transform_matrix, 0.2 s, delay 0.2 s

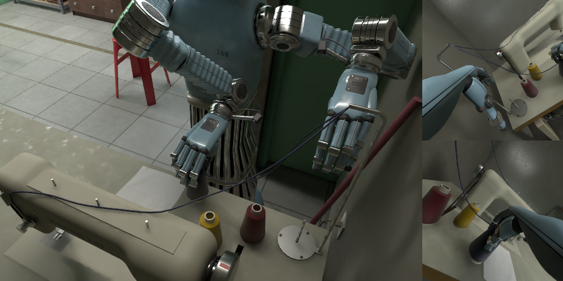R 406 108 100, 24 -5 -97, 97 -7 24, 45, tips 16 57 128, 25 117 127, 6 120 127, -11 114 122, -28 116 106. L 337 380 259, 0 0 -100, -100 0 0, 108, tips 16 -23 126, 25 -155 127, 6 -155 127, -11 -156 122, -28 -156 103. Camera 862 354 701, -67 -31 -68, -43 90 1
right matrix: 0.082 0.968 0.237 0.406 0.996 -0.072 -0.052 0.108 -0.034 0.241 -0.970 0.100; gripper: 0.045; thumb: 0.016 0.057 0.128; index: 0.025 0.117 0.127; middle: 0.006 0.120 0.127; ring: -0.011 0.114 0.122; little: -0.028 0.116 0.106
left matrix: 0.000 -1.000 -0.001 0.337 -1.000 0.000 -0.002 0.380 0.002 0.001 -1.000 0.259; gripper: 0.108; thumb: 0.016 -0.023 0.126; index: 0.025 -0.155 0.127; middle: 0.006 -0.155 0.127; ring: -0.011 -0.156 0.122; little: -0.028 -0.156 0.103

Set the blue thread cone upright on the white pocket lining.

right matrix: 0.171 0.957 0.233 0.437 0.985 -0.157 -0.075 0.026 -0.035 0.243 -0.970 0.106; gripper: 0.030; thumb: 0.016 0.064 0.127; index: 0.024 0.112 0.127; middle: 0.006 0.115 0.126; ring: -0.011 0.113 0.122; little: -0.027 0.116 0.106
left matrix: 0.001 -1.000 0.000 0.337 -1.000 -0.001 -0.001 0.379 0.000 0.000 -1.000 0.260
